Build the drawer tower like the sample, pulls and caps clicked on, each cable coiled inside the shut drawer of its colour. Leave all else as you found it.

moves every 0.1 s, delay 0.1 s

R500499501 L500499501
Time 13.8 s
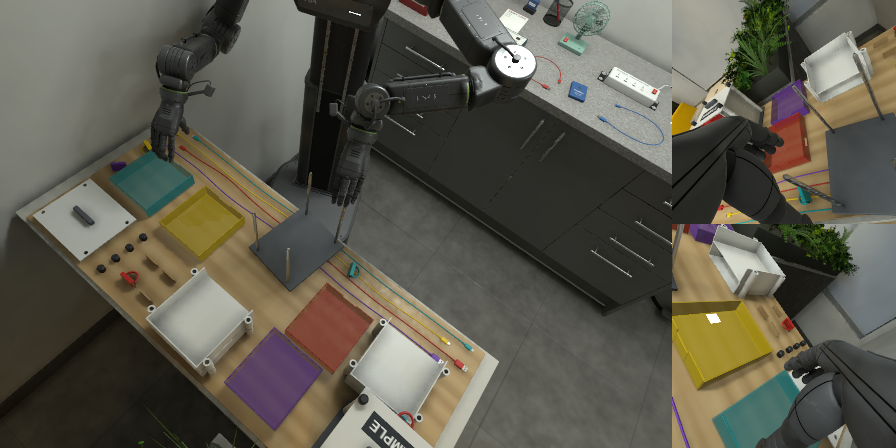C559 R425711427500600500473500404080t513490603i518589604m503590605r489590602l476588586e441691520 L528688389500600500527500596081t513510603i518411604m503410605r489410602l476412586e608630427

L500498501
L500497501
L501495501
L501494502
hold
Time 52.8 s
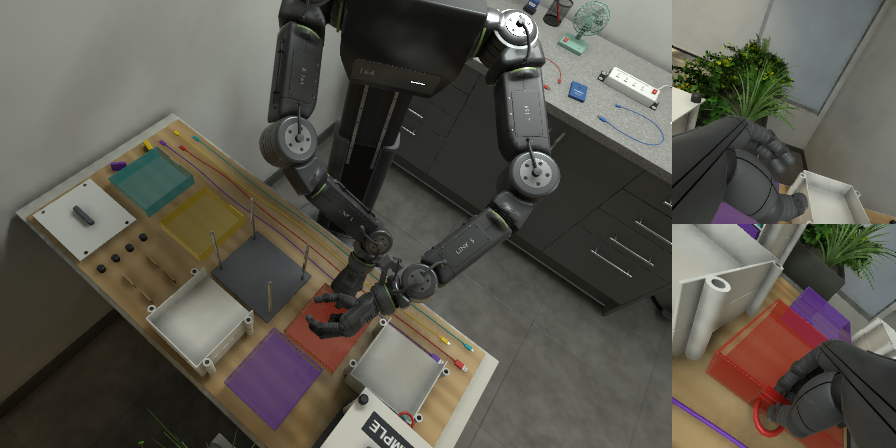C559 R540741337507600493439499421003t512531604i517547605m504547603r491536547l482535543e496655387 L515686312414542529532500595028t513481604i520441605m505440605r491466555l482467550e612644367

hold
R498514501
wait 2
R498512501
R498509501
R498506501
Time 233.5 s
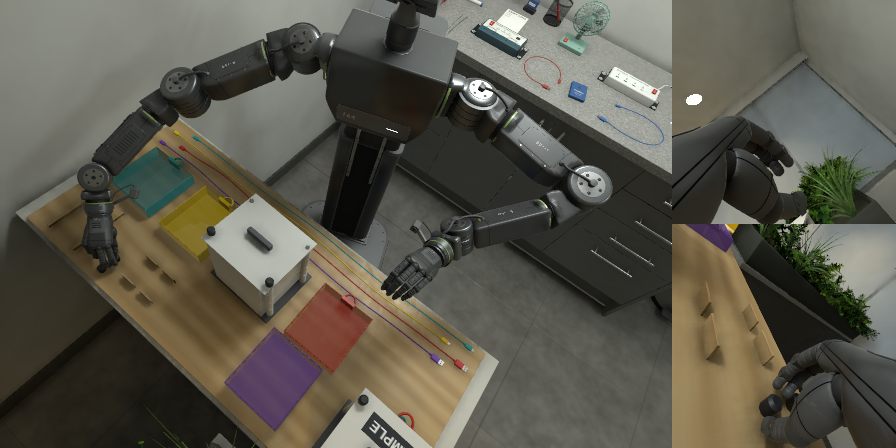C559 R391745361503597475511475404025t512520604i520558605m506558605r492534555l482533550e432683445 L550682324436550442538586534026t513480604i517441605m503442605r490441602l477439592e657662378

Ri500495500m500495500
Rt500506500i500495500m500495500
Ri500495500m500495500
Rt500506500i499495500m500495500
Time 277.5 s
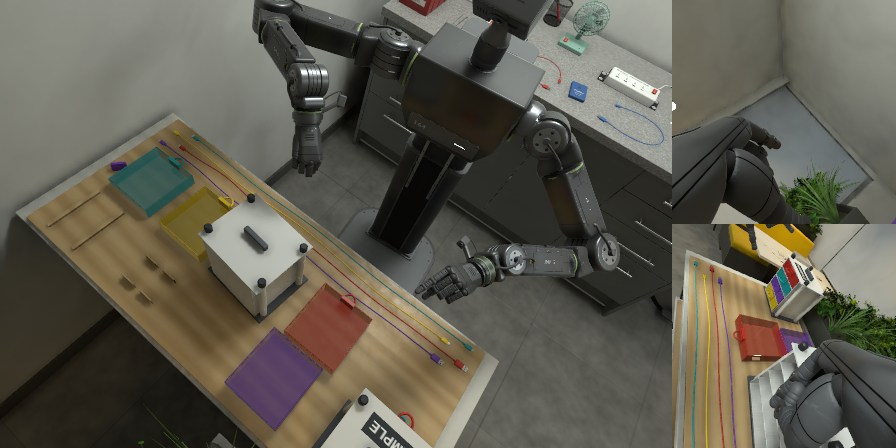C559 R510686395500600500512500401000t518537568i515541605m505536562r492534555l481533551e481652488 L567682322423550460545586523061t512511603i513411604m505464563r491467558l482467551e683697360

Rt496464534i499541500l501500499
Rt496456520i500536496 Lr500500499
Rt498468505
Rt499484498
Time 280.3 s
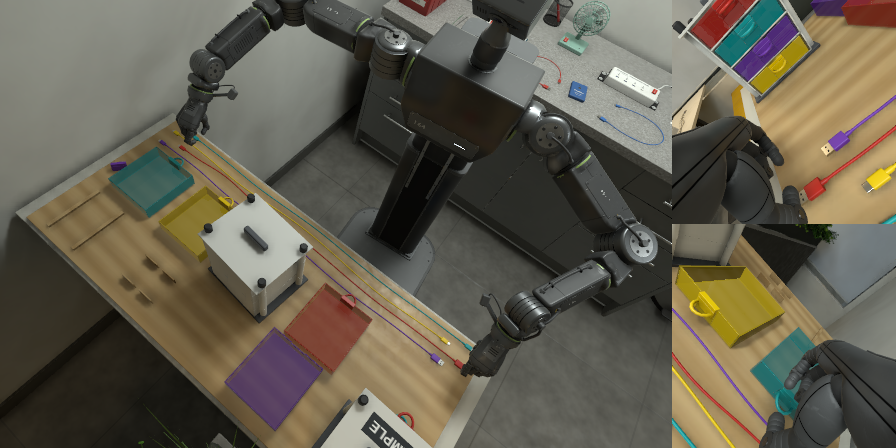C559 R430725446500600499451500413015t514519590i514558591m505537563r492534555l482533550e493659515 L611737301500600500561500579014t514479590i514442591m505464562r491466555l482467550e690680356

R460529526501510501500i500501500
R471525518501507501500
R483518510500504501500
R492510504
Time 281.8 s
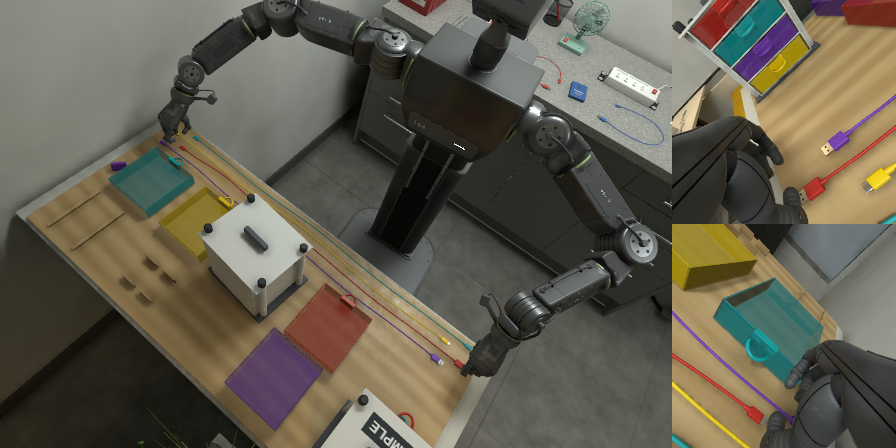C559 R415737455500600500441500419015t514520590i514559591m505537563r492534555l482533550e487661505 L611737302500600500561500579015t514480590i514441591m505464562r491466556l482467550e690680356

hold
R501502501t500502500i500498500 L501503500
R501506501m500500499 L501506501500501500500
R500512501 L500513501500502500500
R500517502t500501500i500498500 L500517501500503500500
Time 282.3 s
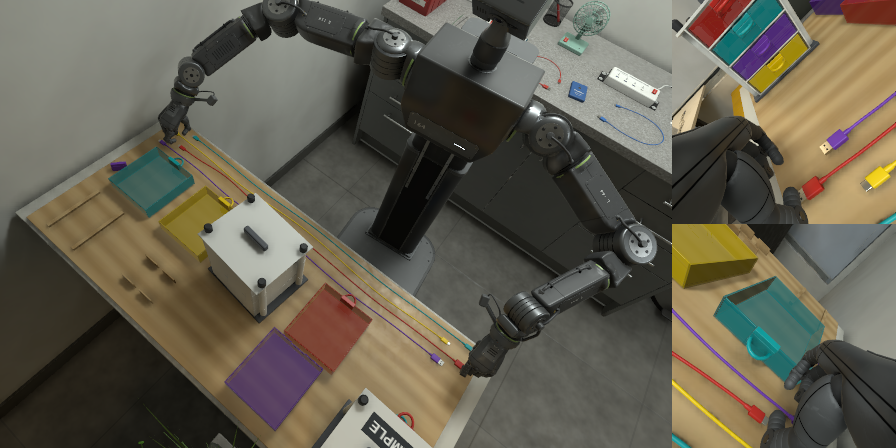C559 R415739456500600500441500419013t514521590i514558591m505536562r492534555l482533550e487661504 L611739302500600500561500579015t514480590i514441591m505464562r491466556l482467550e690681356

R499519501t501504499i501496499m500500498r500500499l500500499 L500519501500503501500
R499518502500499500500t500499500i500499500m500500501r500499500l501500500 L500517501500503501500
R500512501t500499500i500501500m500500501r500500501l500500501 L500512501
R501507501t500499501r500500501l500500501 L501507501
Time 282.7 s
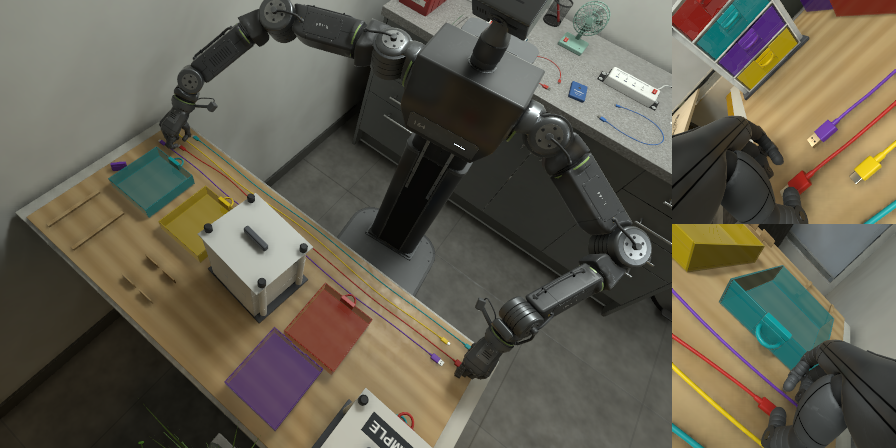C559 R414745456500600500442500419010t514523590i515555591m505536562r492534555l482533549e485663501 L611745302500600500564500577015t514480590i514441591m505464562r491466556l482467550e689683356

hold
hold
R501499501
hold
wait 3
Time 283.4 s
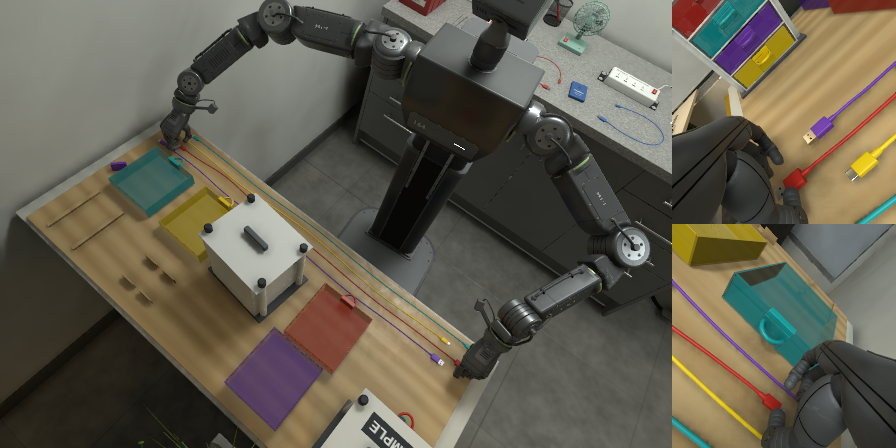C559 R414747456500600500442500419011t514522591i514557591m505536562r492534556l482533550e485664500 L611746302500600500565500576015t514480590i514441591m505464562r491466556l482467550e689684357

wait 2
Re502504501
hold
Re502506502
Re503506502
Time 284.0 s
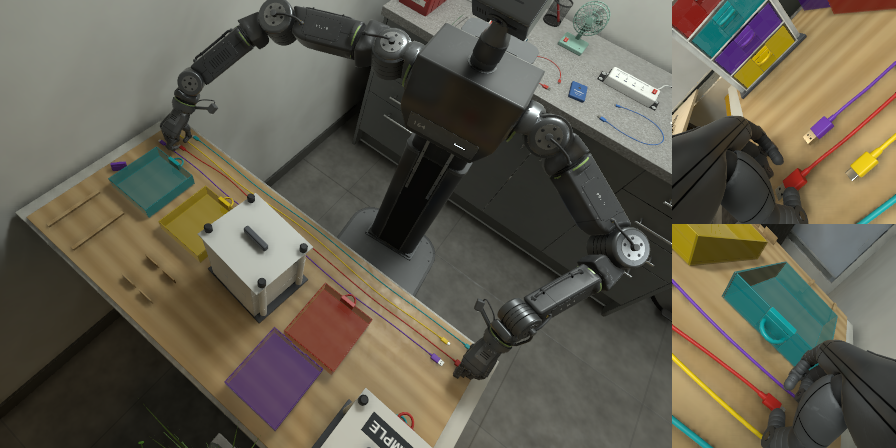C559 R414747456500600500442500419011t514522591i514557591m505536562r492534556l482533550e485665500 L611747302500600500565500576015t514480590i514441591m505464562r491466556l482467550e689684357

Re503508503
hold
Re502510503
hold
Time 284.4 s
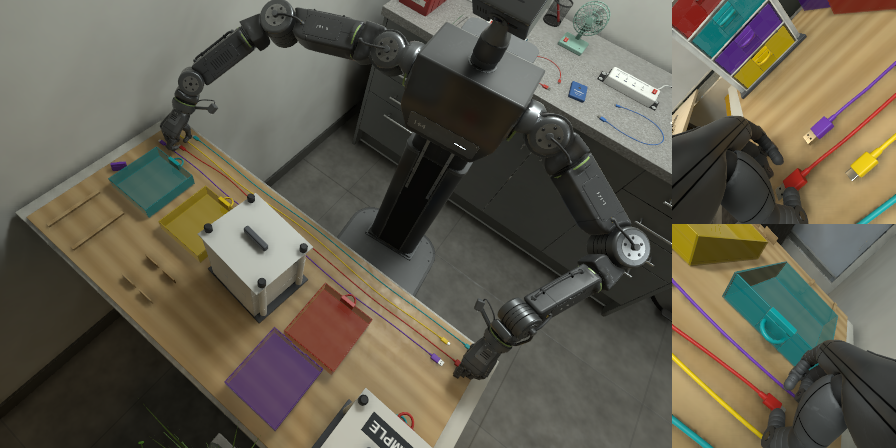C559 R414747456500600500442500419011t514522591i514557591m505536562r492534556l482533550e486667501 L611746302500600500565500576015t514480590i514441591m505464562r491466556l482467550e689684357

Re503511504
R500498500
Re505513504
Re506515504
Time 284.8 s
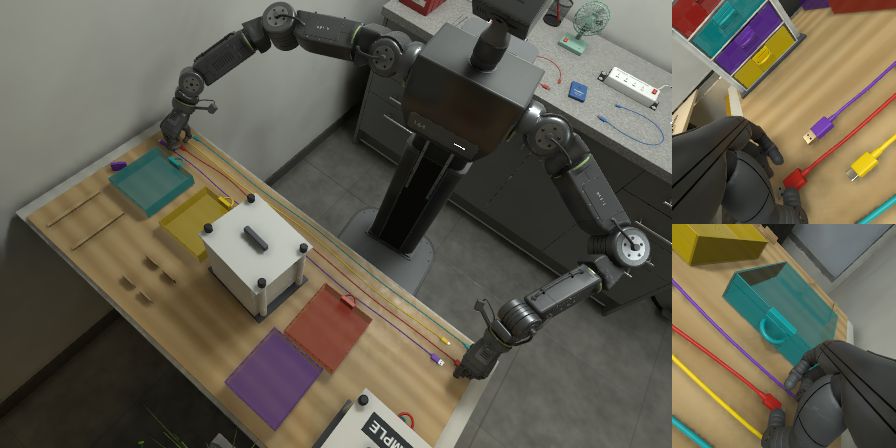C559 R414747456500600500442500419012t514522591i514557591m505536562r492534556l482533550e487670502 L611746302500600500565500576015t514480590i514441591m505464562r491466556l482467550e689684357

R501499501e507518505
Re508521504
Re508524502
Re510528500
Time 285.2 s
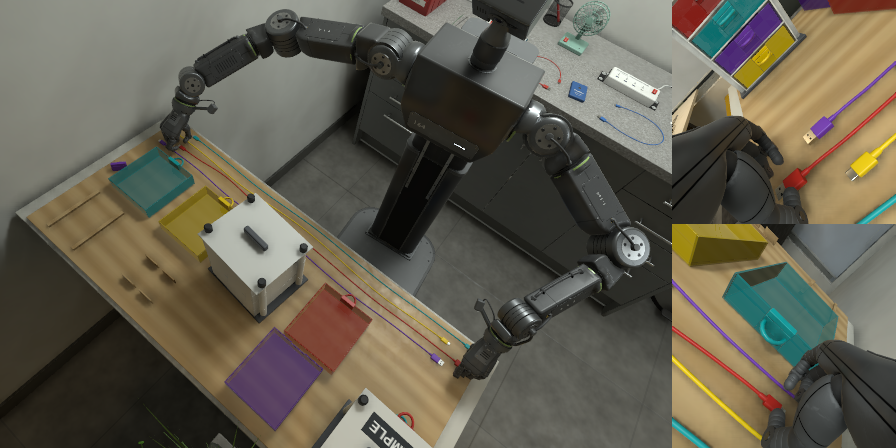C559 R414747456500600500442500419012t514522591i514557591m505536562r492534556l482533550e489676504 L611746302500600500565500576015t514480590i514441591m505464562r491466556l482467550e689684357

Re509528498
hold
hold
R501498501
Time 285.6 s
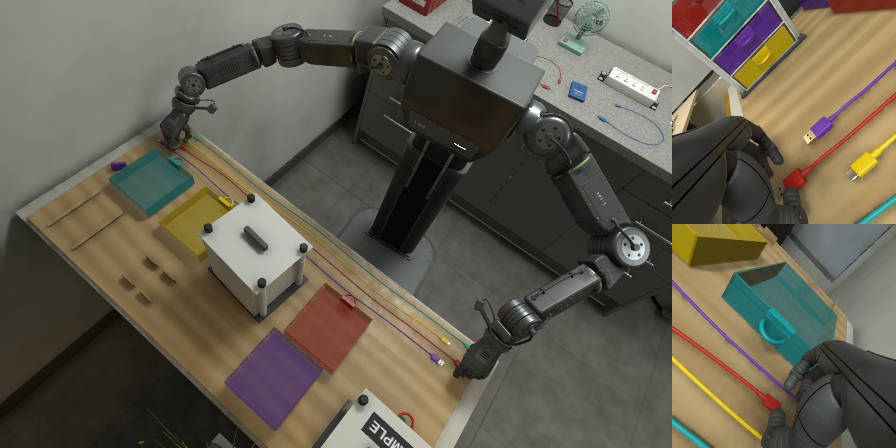C559 R414747456500600500442500419012t514522591i514557591m505536562r492534556l482533550e492684504 L611747302500600500565500576015t514480590i514441591m505464562r491466556l482467550e689684357

hold
hold
hold
R501500500 L501501501
R501502500 L500503501
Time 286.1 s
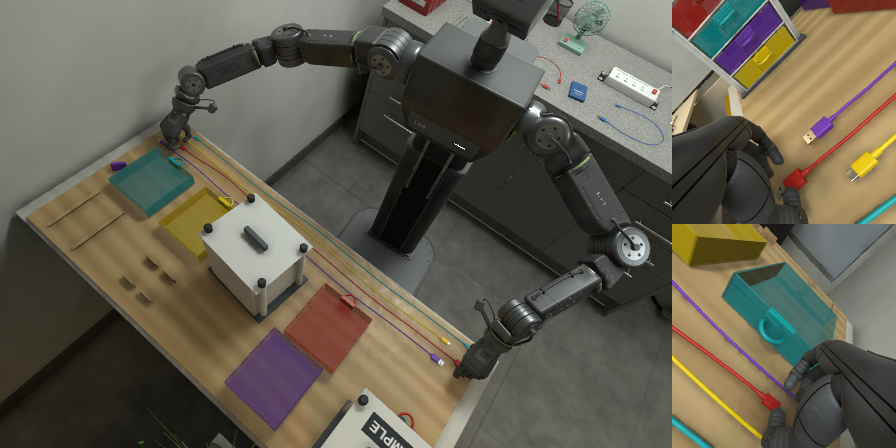C559 R414747456500600500442500419012t514522591i514557591m505536562r492534556l482533550e492685504 L611746302500600500565500576015t514480590i514441591m505464562r491466556l482467550e689684357

R501505500 L500506501
R501507500 L501508501
R501507500 L501508501
R501505500 L501506501
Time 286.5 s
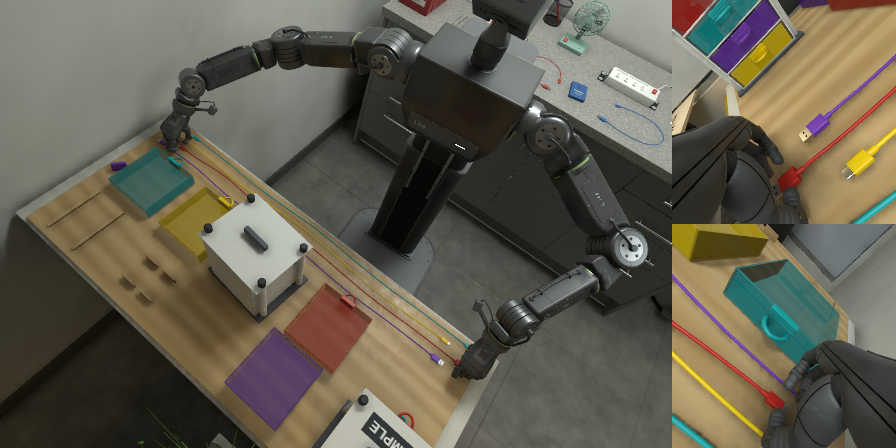C559 R414749456500600500442500419012t514522591i514557591m505536562r492534556l482533550e492686503 L611749302500600500565500576015t514480590i514441591m505464562r491466556l482467550e688685357

hold
hold
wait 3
Rt500505499i500496500 Lt501495500i501505500
hold
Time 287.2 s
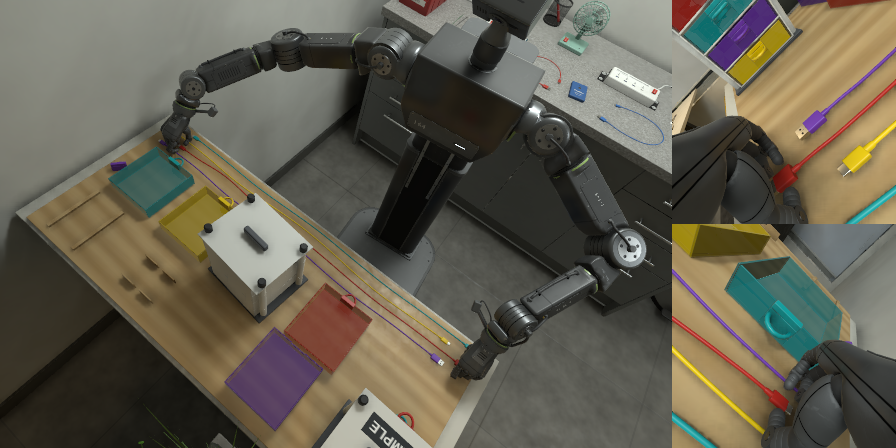C559 R414750456500600500442500419011t514522591i514557591m505536562r492534556l482533550e493687502 L611750302500600500565500576015t514480590i514441591m505464562r491466556l482467550e688686357

Rt500505500i500495501 Li500505500
Rt500502500i500495500 Lt500498500i500505500
Ri500495500 Li501505500
Rt500501500i501494500 Lt500498500i501505500
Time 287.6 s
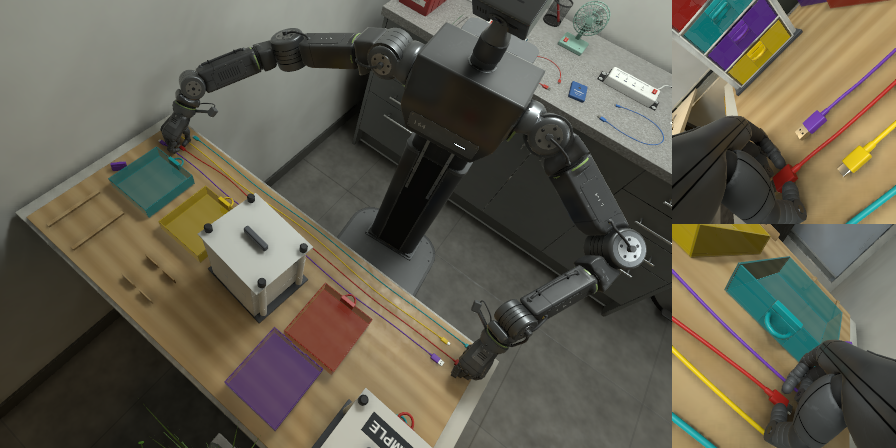C559 R414750456500600500442500419004t514527591i515552592m505536562r492534556l482533550e493687502 L611750302500600500565500576008t515475591i515447592m505464562r491466556l482467550e688686357

Rt500502500 Lt499500500i500501500
Rt500501500i500500499 Lt501494497i501507496m500500499r500500499l500500499
Rt501506496i501493495m500500499r500500499l500500499 Lt502486492i503514491m500500497r500500497l500500498
Rt502514492i503486490m500500497r500500497l501500498 Lt503480488i504518487l501500498
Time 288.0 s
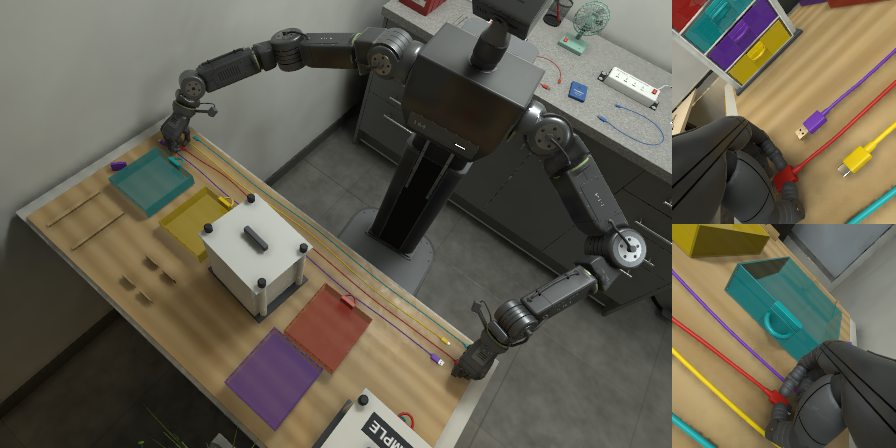C559 R414750456500600500442500419002t514528591i515548592m505536562r492534556l482533550e492687502 L611750302500600500565500576006t514475591i515450592m505464562r491466556l482467550e688686357

R501500501t503519487i504481486 Lm500500497l501500498
Rt503519488m500500497l501500498 Lt502479488i504520487m500500497r500500498l501500498
Rt503520487i505480486m500500497r500500498l500500498 Lr500500498
Ri504480486r500500498 Li504520486m500500497r500500498l500500498
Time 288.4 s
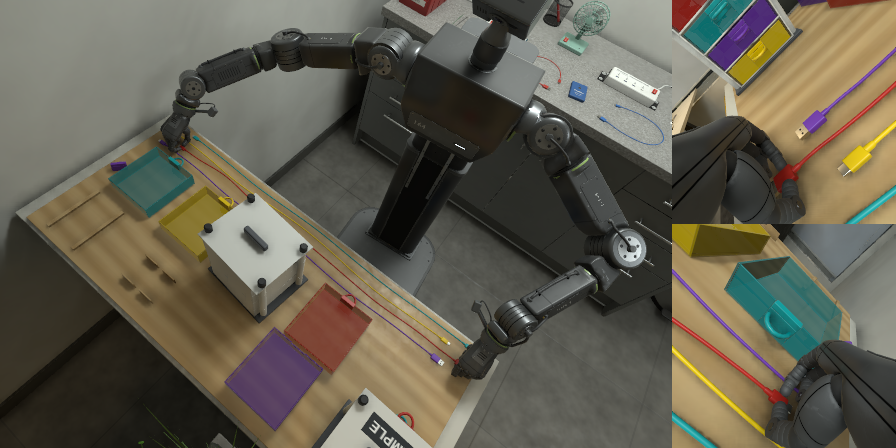C559 R414750456500600500442500419001t515529590i516548592m505537559r492534553l483533548e493687502 L611750302500600500565500576005t516474591i516450592m505464558r492466552l483467547e688686357

Rm500500497r500500498l500500498
Lt502479487m500500497r500500498l500500498
Rm500500498r500500498l500501498
Rm500500498r500500498
R502498500 L501498501499501500500m500499499r500499498l500499499
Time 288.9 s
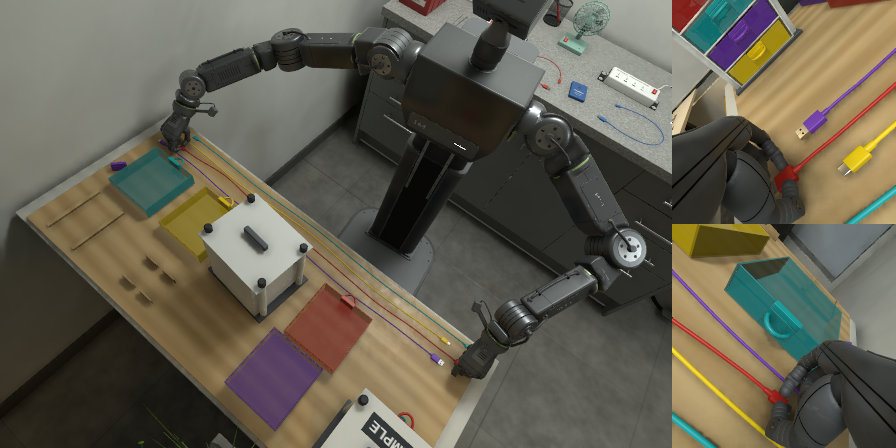C559 R414750456500600500442500419001t515529591i516548592m505537555r492534550l482534545e492687502 L611750302500600500565500576004t515474591i516450592m505464554r492467550l482467545e688686357

R504495499500500499500m500501498r500501498l500501498 L502495501
R507489498498500498500 L503490502499502500500
R511482496496499497500 L504484503499504501500
R515474494494498496500 L505477505498505502500r500499499l500499499
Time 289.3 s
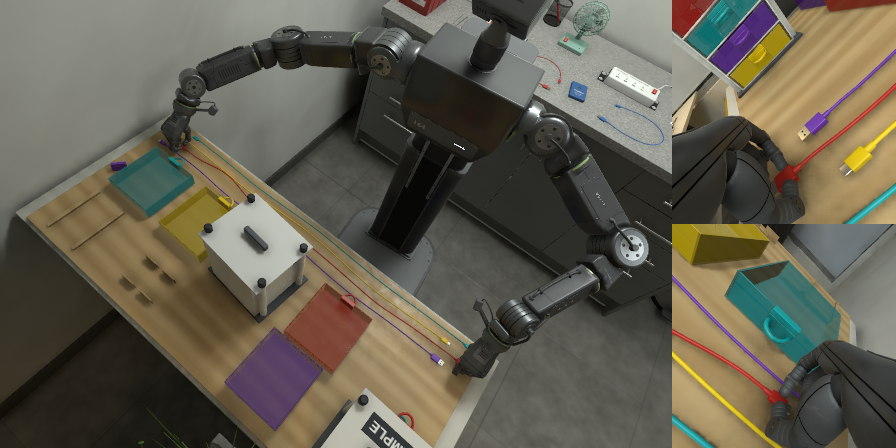C559 R415748455502600499442500419001t515529591i516548592m505537553r492534548l482535543e493686504 L611748302500600499566501575005t515474591i516450592m505463553r492466548l482466544e689685357

R518467492493498495500i505480484r499501499 L506470506498507502500
R517470492494498495500 L506472505498506502500
R511481495 L504482503
R506492498498499498500 L502493501
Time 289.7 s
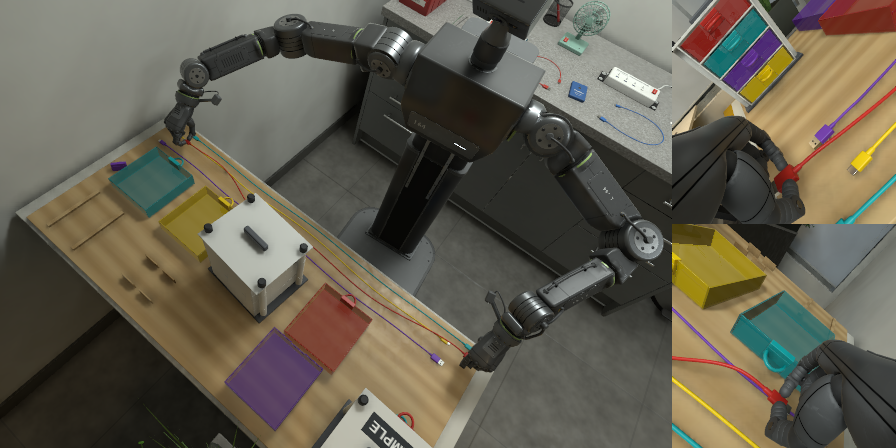C559 R421738453507599492444497417001t515529591i515548592m505538553r491535547l482535543e494681509 L613739304497600497571504570005t515474591i516450592m505463553r492465547l482465543e693679358

hold
R501499500
hold
hold
R510482496496499498500 L504483503498503502500
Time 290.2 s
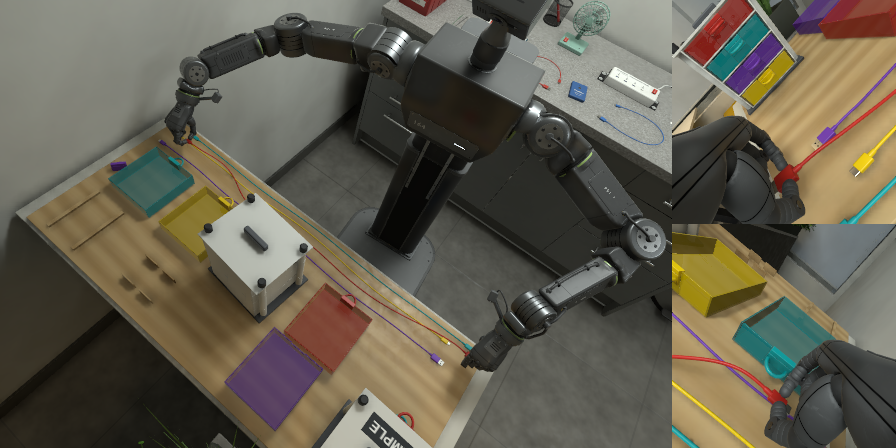C559 R422737452508599491444497417001t515528591i515548592m505538553r491535547l482535543e494680510 L612738304497600497571504570005t515474591i516450592m505463553r492465547l482465543e694678358

R519465491492499497500 L507467504497506504500
R526453487489498496500 L510455505496508505500
R529449486489499497500 L511453504495508506500
R528449485489500499500 L510452503495508506500
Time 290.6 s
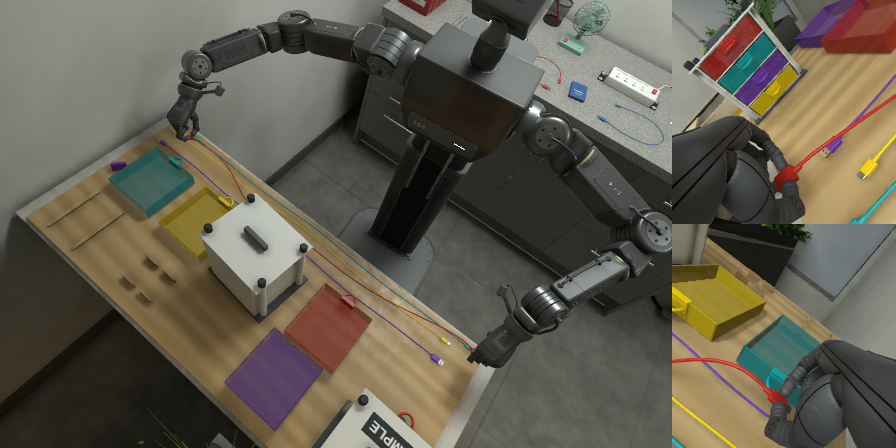C559 R426728449511598483445492417001t515528591i515547592m505538553r491535547l482535543e497680514 L614729305493600494575509566005t515474591i516450592m505463553r492465547l482465543e698672360

R527449484490500500500 L508453501495507507500
R527450483491501502500 L508453499495506507500
R527450482491502504500 L508452497495504508500
R527450481491503507500 L510451495494504509500
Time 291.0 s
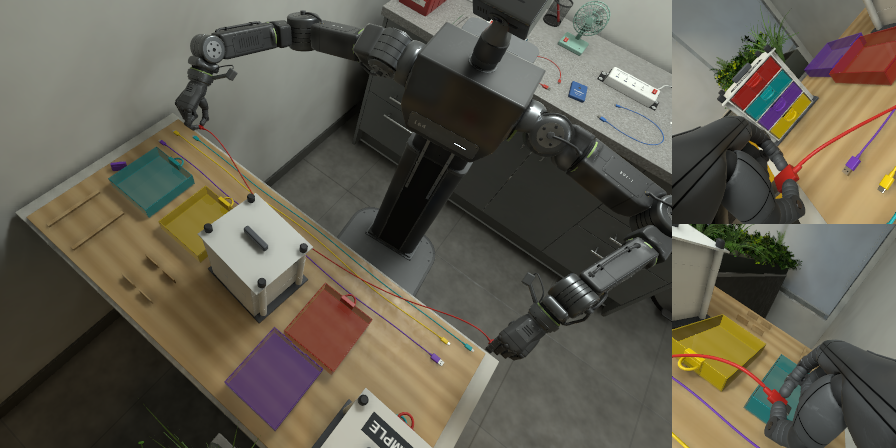C559 R437707442511595470445481419001t515528591i515547592m505538553r491535547l482535543e503683519 L617710305484598488580520557005t515474591i516450592m505463553r492465547l482465543e704660365

R527451482490503509500 L512451494494503510500
R528451482490503511500e510506506 L513451492493503511500
R528451481489503512500e508506505 L514451491493503512500
R528452481488503513500e507506503 L515451490493503512500
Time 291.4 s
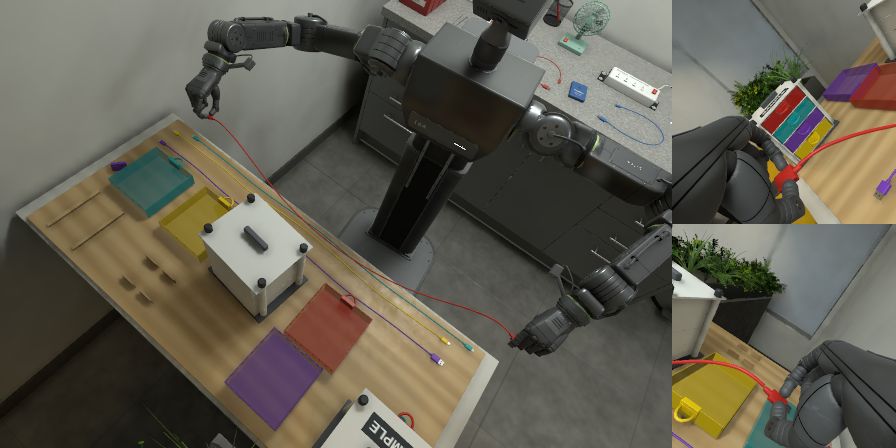C559 R446690435498591460444466424001t515528591i515547592m505538553r491535547l482535543e506686522 L620693302472594481579534552005t515474591i516450592m505463553r492465547l482465543e708652370

R527452481487503513500e505507501 L516451490492503513500
R527452481487503513500r500501500 L516451490492502513500
R527452481486503513500t501521485 L515452491493501513500
R526452481485502512500 L513451491493501512500
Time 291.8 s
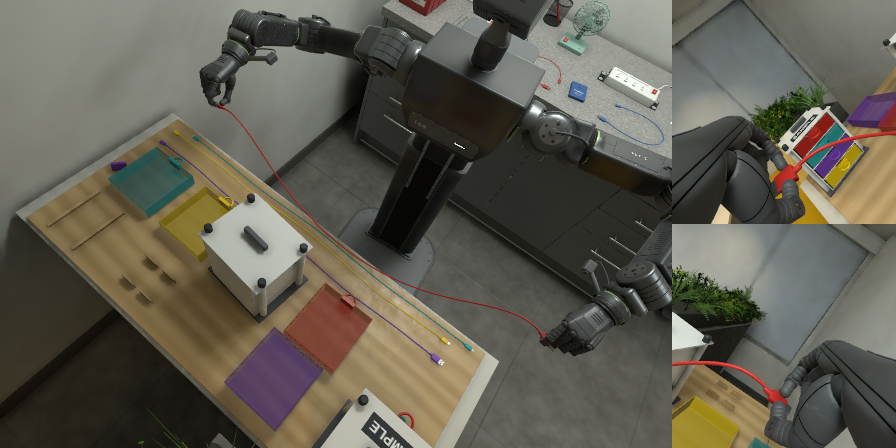C559 R454675429484584449448449432001t515528591i515547592m505538553r491535547l482535543e507687522 L625677299459588474575548546005t515474591i516450592m505463553r492465547l482465543e710649374

R525451481483501511500 L510451491493500513500
R522448480480498511500 L508450489494500514500
R520446479477496511500 L505449486494500515500
R517445477476494511500e485496487 L503449483495499515500
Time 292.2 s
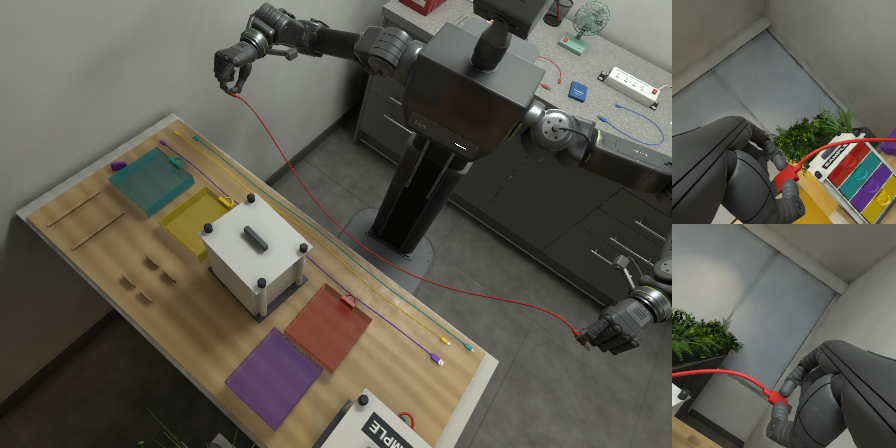C559 R462657421472569434455429445001t514529591i515548592m505538553r491536547l482535543e505689519 L628660295446578468566563541005t515474591i516450592m505463553r492465547l482465543e711649376

R514445474475493510500 L500449480495499515500
R513448472476492509500 L498451479496499515500
R513451470477492507500 L495454478496499514500
R514458468481493505500 L493460479497498511500
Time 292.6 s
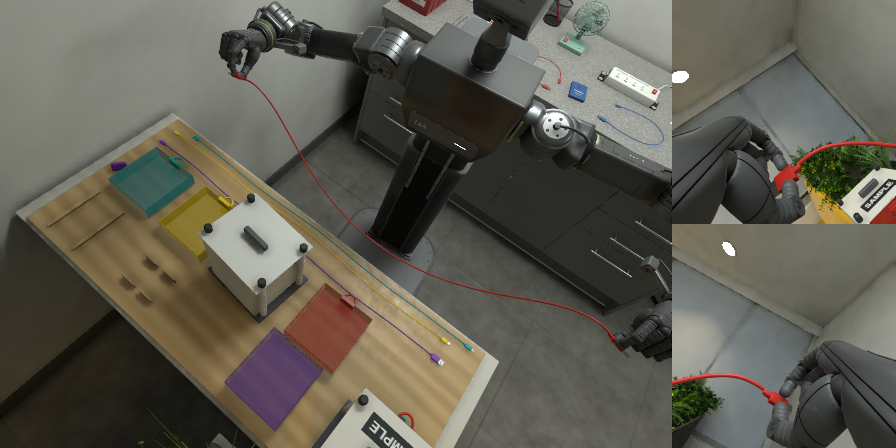C559 R468637411471544415468412465001t514529591i515548593m505538553r491536547l482535543e499686513 L628641288434565463553576537005t515474591i516450592m505463553r492465547l482465543e708653370

R515465466485495504500 L490465480498498508500
R518474463491497503500 L486471484
R521480460496498503500 L479476489499498502500
R524485455500499505500e476477460 L468481497499497501500e479499480
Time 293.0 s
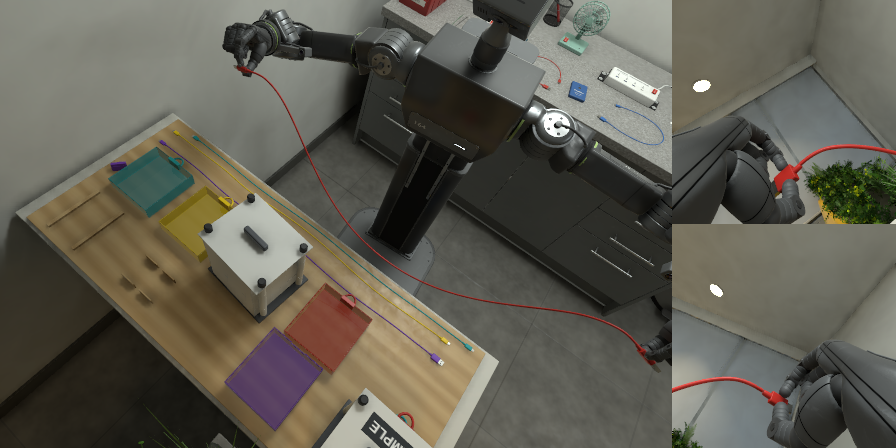C559 R474623399475525406475405481001t513529591i515548593m505538553r491536547l482535543e490681503 L625628280428557460545582536005t515474591i516450592m505463553r492465547l482465543e701657361

R526488451502500507500 L457482504498496500500
R529489445503501509500 L446484511497496499500
R532490440504500511500 L437485515497496498500
R532491438505500512500 L431487518497496498500
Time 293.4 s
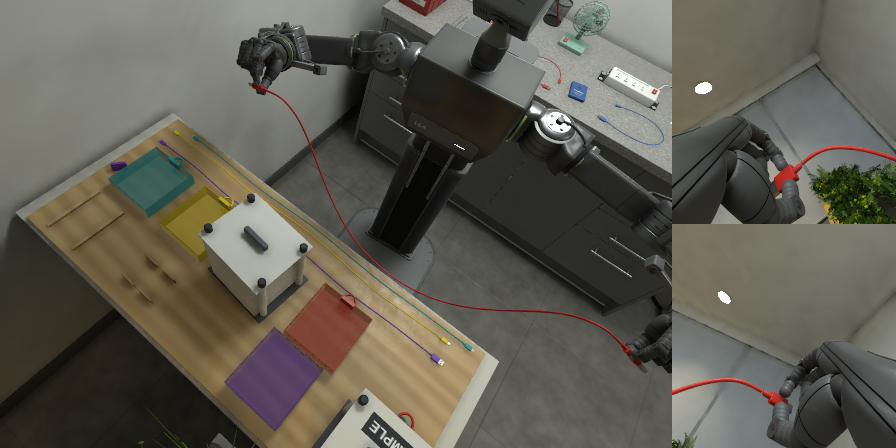C559 R483618382474524407482404480001t513529591i515548593m505538553r491536547l482535543e483676485 L611622280429556457543582537005t515474591i516450592m505463553r492465547l482465543e693656354

R531493438505500512500 L429488520497496498500
R526495443505500510500 L431490521497497498500
R521497448504500509500 L435492520497497497500
R513500454504500506500 L439496518498499495500
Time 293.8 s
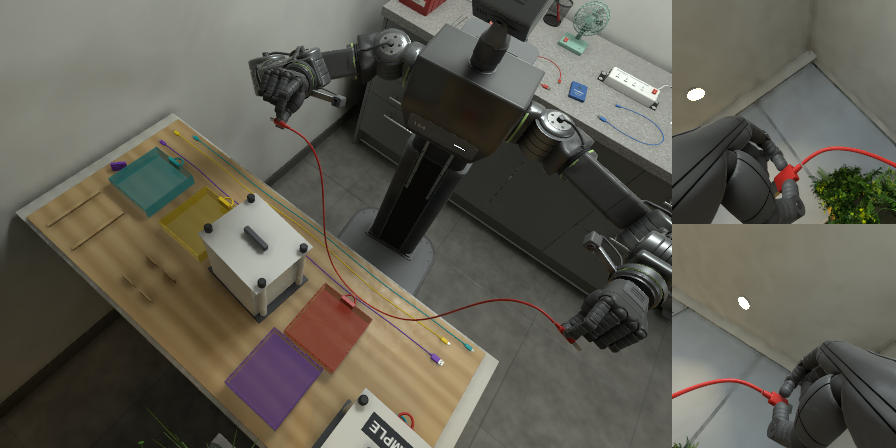C559 R494615357470526408496403474001t513529591i515548593m505538553r491536547l482535543e483675453 L583618286434557452545582536005t515474591i516450592m505463553r492465547l482465543e676653343

R506505459505499504500 L441501516499500491500e453487485
R501512463508499502500 L442506515502501486500
R498518465510500500500 L441510514504501481500
R496523466511500499500 L443514514506501478500
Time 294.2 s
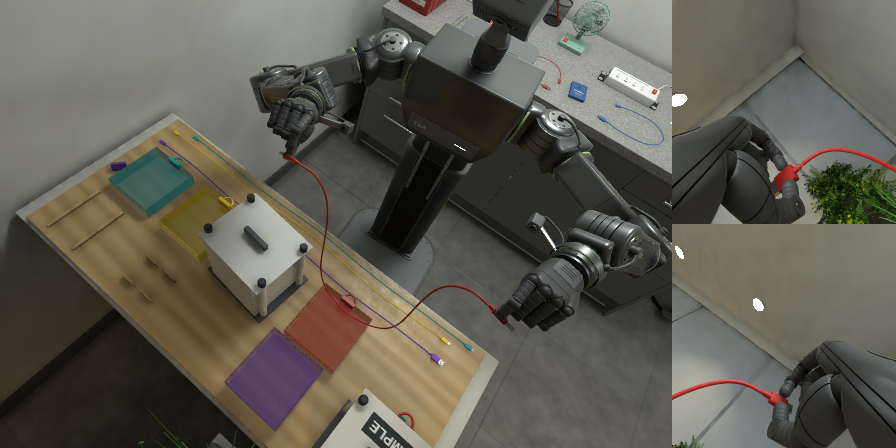C559 R496617344469529409501405469001t513529591i515548593m505538553r491536547l482535543e485673445 L565619290440563452552577536005t515474591i516450592m505463553r492465547l482465543e663650339

R495525467511500499500e505493484 L448517513507501477500
R494523470509499499500 L460519511506501480500
R494519473507499499500 L472519508504501484500
R496512482 L486513505502501491500
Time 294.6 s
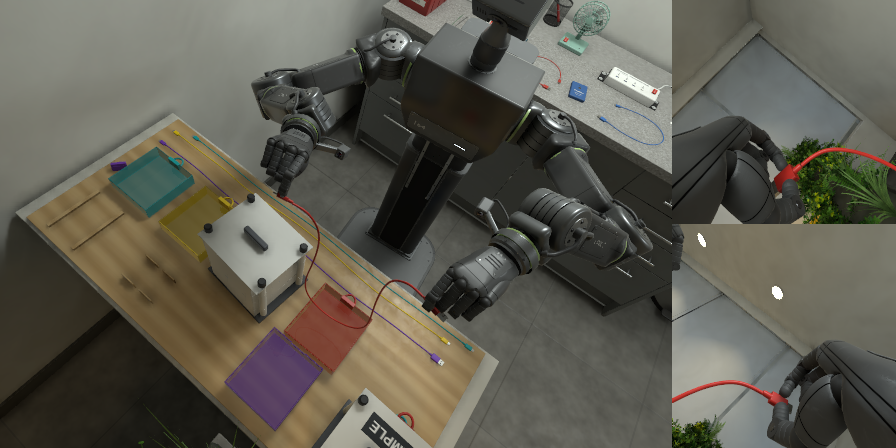C559 R495625332470540414500409458001t513529591i515548593m505538553r491536547l482535543e487671439 L546625294458581458571558540005t515474591i516450592m505463553r492465547l482465543e644642338

L495506503501501496500
R501501499501500500500
hold
hold
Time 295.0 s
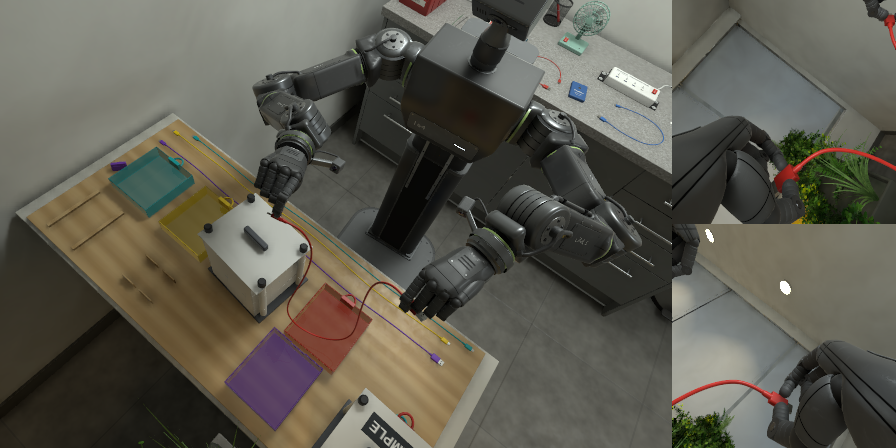C559 R494628327470543415500411455001t513529591i515548593m505538553r491536547l482535543e488670436 L543629295465585460576551541005t515474591i516450592m505463553r492465547l482465543e639640339

R500500501t504520486
hold
hold
hold
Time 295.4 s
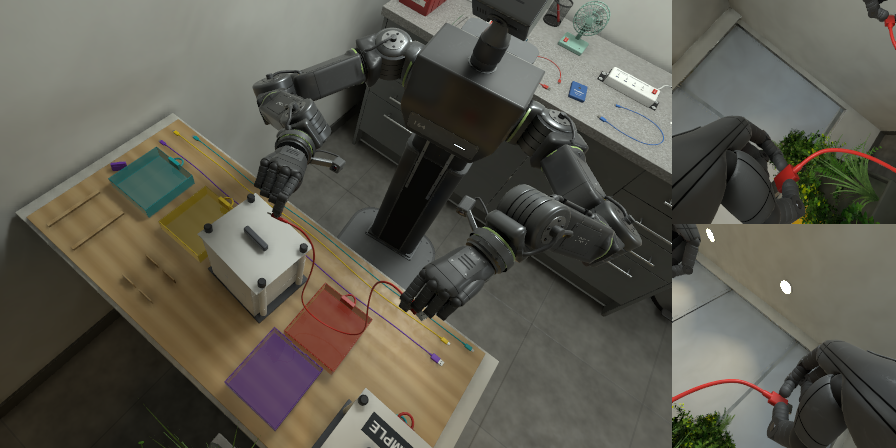C559 R493629327470544415500411454001t514529591i515548593m505538553r491536547l482535543e488670436 L542629295464585460576551541005t515474591i516450592m505463553r492465547l482465543e639640339

hold
hold
hold
hold
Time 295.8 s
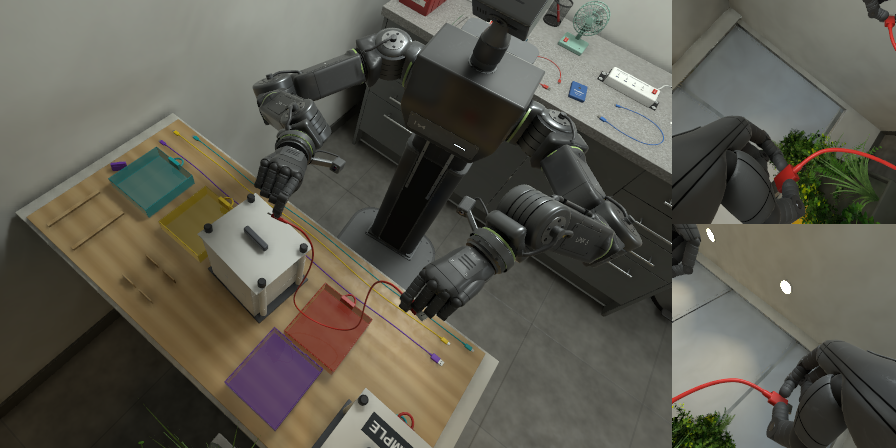C559 R494629327470544415500411454001t514529591i515548593m505538553r491536547l482535543e488670436 L543629295464585460576551541005t515474591i516450592m505463553r492465547l482465543e639640339

hold
hold
hold
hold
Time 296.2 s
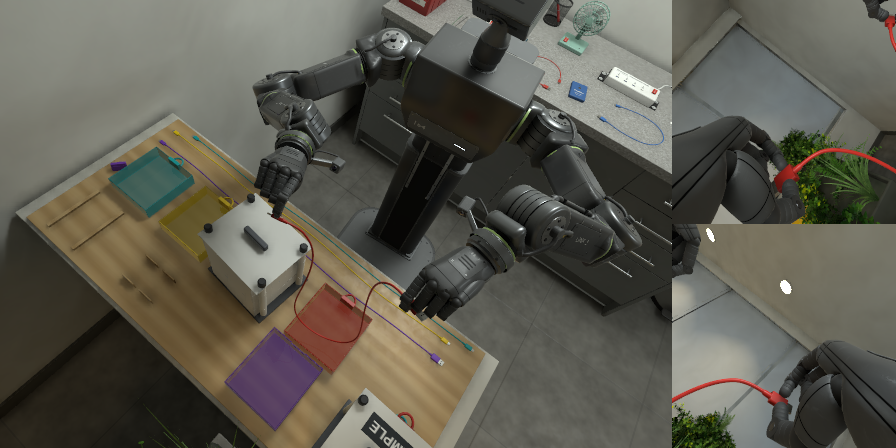C559 R494629327470544415500411454001t514529591i515548593m505538553r491536547l482535543e488670436 L543629295464585460576551541005t515474591i516450592m505463553r492465547l482465543e639640339

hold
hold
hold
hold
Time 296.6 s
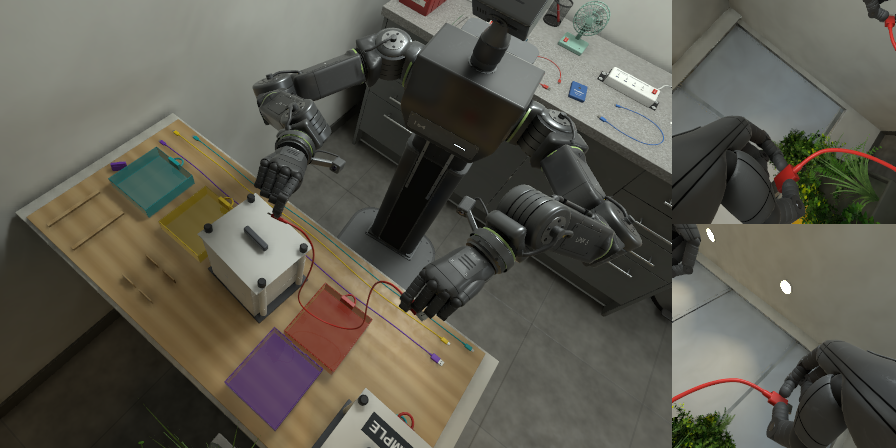C559 R494629327470544415500411454001t514529591i515548593m505538553r491536547l482535543e488670436 L543629295464585460576551541005t515474591i516450592m505463553r492465547l482465543e639640339

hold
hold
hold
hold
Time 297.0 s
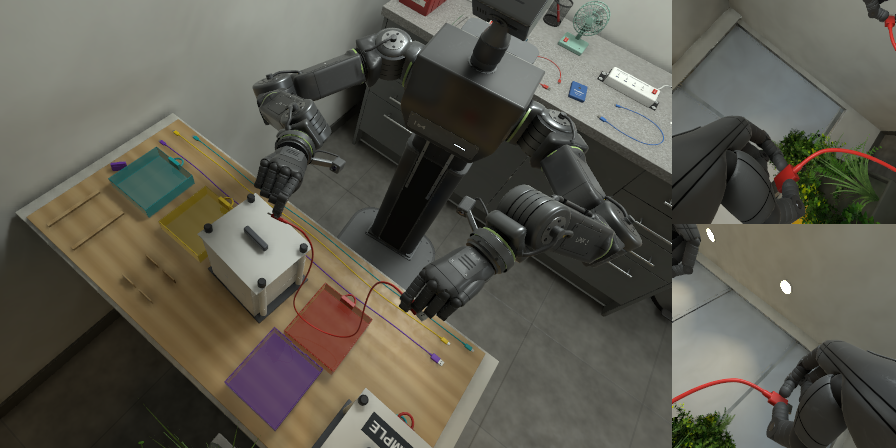C559 R494629327470544415500411454001t514529591i515548593m505538553r491536547l482535543e488670436 L543629295464585460576551541005t515474591i516450592m505463553r492465547l482465543e639640339

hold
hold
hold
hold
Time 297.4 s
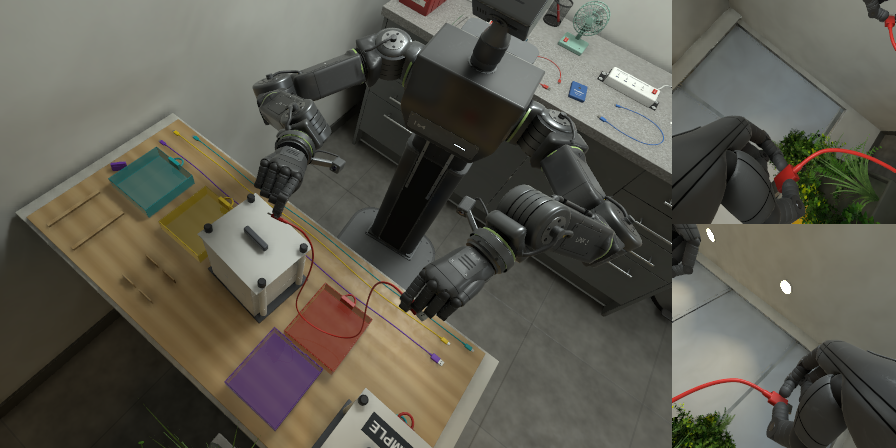C559 R494629327470544415500411454001t514529591i515548593m505538553r491536547l482535543e488670436 L543629295464585460576551541005t515474591i516450592m505463553r492465547l482465543e639640339

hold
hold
R499502492499499500500 L502508501502501501500
R496504483499498500500 L503517501504502502500
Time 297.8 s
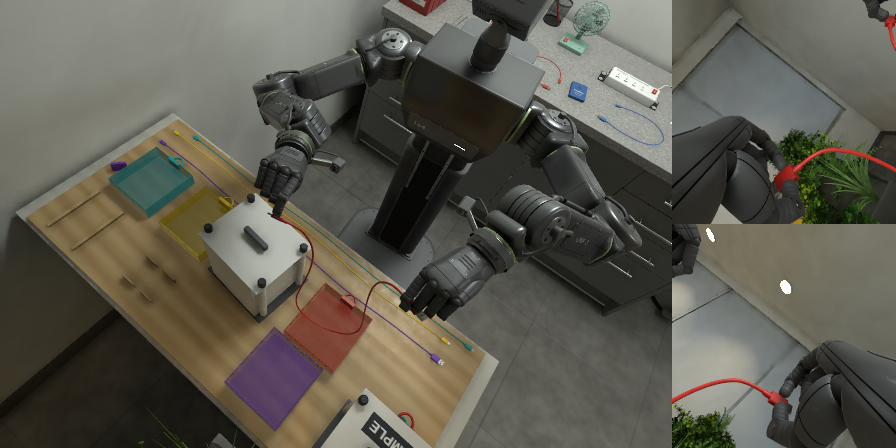C559 R493629327471543415500411454001t514529591i515548593m505538553r491536547l482535543e488670436 L543629295464585461576551541005t515474591i516450592m505463553r492465547l482465543e639641339

R494506476498497500500 L504525501507503505500
R494506474497496501500 L506528500509504507500
R494506475496496500500 L507530501512504508500
R493505478496496500500 L508530501513503508500
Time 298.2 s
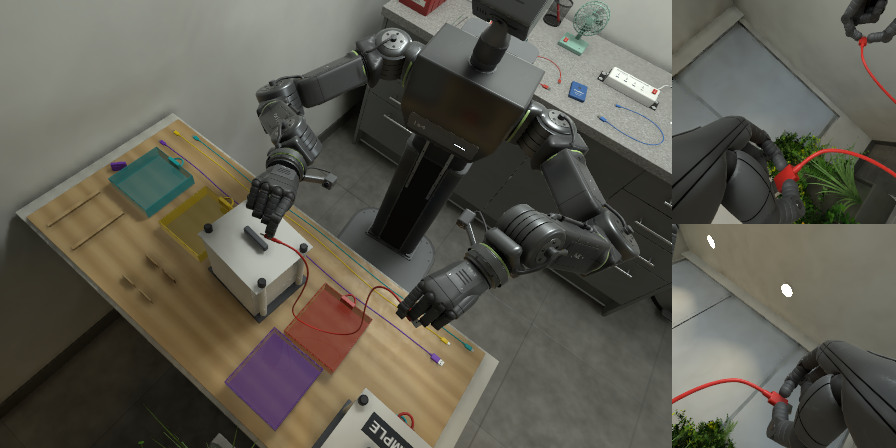C559 R491631318474541413502410457001t514529591i515548593m505538553r491536547l482535543e490671432 L543638295458585469574552542005t515474591i516450592m505463553r492465547l482465543e642646337

R494504481496496500500 L507529502513503508500e513520498
R494503484496497500500 L506527502512503508500
R496504488496498499500 L505524502510502506500
R497504492497498498500 L504520502508502504500
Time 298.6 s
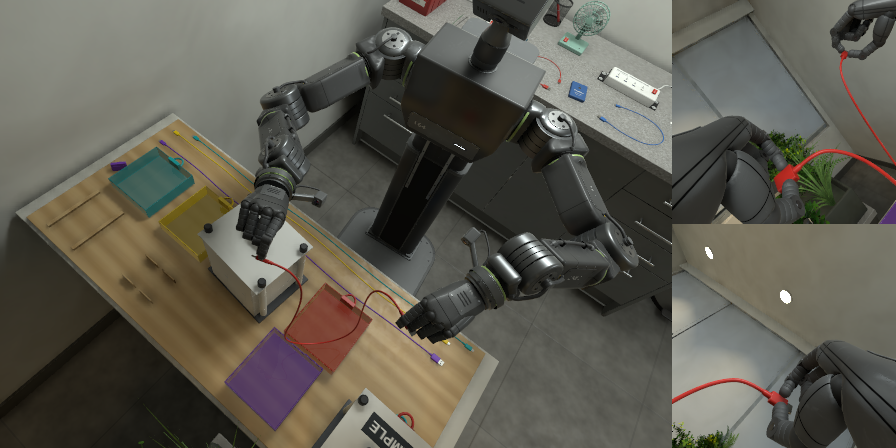C559 R489632311478537410504408461001t514529591i515548593m505538553r491536547l482535543e493670427 L545648296448584484571552548005t515474591i516450592m505463553r492465547l482465543e648654337

R497504499498500497500 L501515501505501501500
R496503506499502494500 L497510500503501498500
R494503514500505491500 L492507499503501494500
R492502520500507488500 L489504498504502492500
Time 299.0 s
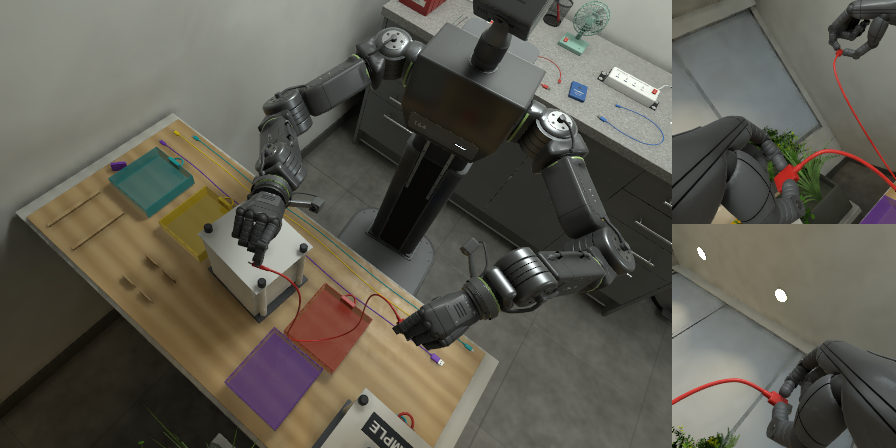C559 R488634310479537409499407463001t514529591i515548593m505538553r491536547l482535543e495673426 L545654295448585490571550550005t515474591i516450592m505463553r492465547l482465543e650658337

R491502525500509486500 L486503498504502490500
R491502528499510485500 L485503497504502489500
R493502530499510484500 L485503497504501488500
R495503530498509484500e501518508 L487504498504501489500
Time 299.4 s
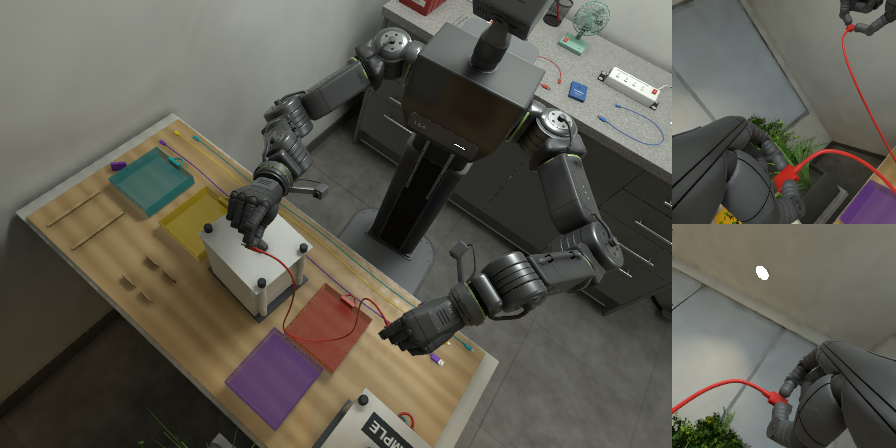C559 R485635319477540412479409464001t514529591i515548593m505538553r491536547l482535543e496680428 L541655294458591496578538550005t515474591i516450592m505463553r492465547l482465543e641654337

R499503529498507486500e501517509 L490505499503500491500
R504505527497504488500e502517509 L494507500501500494500
R514510526497501491500e503521512 L501513502498498498500
R524517527497497493500 L508519504495496502500
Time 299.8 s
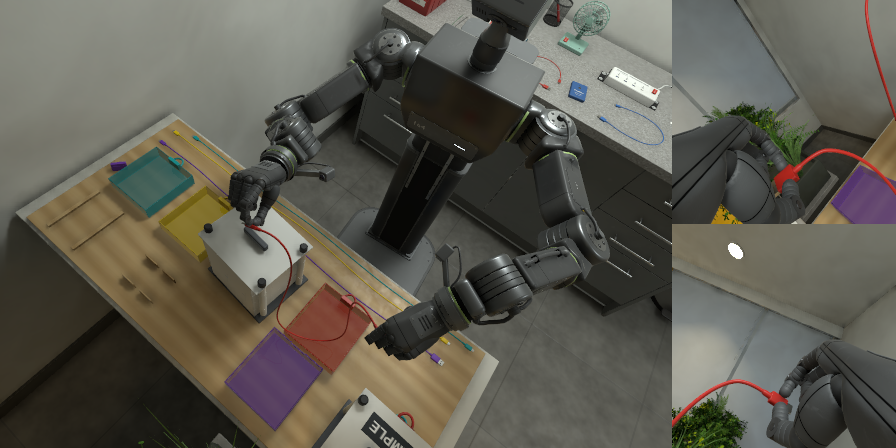C559 R484637328477542412462413468001t514529591i515548593m505538553r491536547l482535543e496686431 L537658293468595499581528551005t515474591i516450592m505463553r492465547l482465543e632651338

R536526530496492494500 L516528506492494507500
R544534533496488495500 L521535509489493510500
R551541536496485495500 L525543512487491513500e550534500
R553545536496484496500 L524546513486491514500
